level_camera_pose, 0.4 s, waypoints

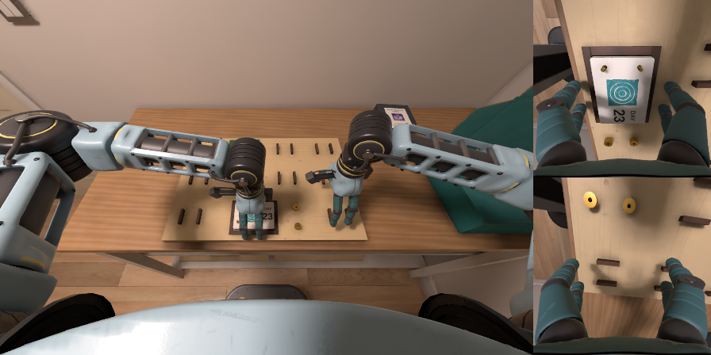R 173 451 237, 0 100 0, -14 0 99, 112, tips 19 -65 131, 19 65 131, -19 66 131, -19 -66 131. L -36 487 211, 0 100 0, 1 0 100, 109, tips 19 63 131, 19 -62 131, -19 -61 131, -19 63 131. Base. Head 0 56. Camera 536, 0 83 56, 100 0 0
R543613309500600500486500599112t500500500i500500500m500500500r500500500 L491622303500600500501500600109t500500500i500500500m500500500r500500500 B500500500 E500500

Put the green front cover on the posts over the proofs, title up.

Rt500499500 L486618340500600500501500600112t500502500i500496500m500496500r500503500
